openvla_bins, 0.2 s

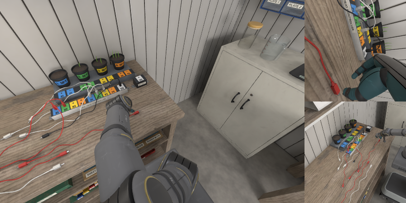R -103 32 656, 39 39 83, -54 -64 55, 14, tips 13 21 105, 13 58 105, 5 37 62. Base. Head -30 49. Camera 571, 0 -66 -75

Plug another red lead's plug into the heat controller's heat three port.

128 128 129 129 129 127 43 128 128 128 128 128 128 128 128 128 128 128 128 128 128
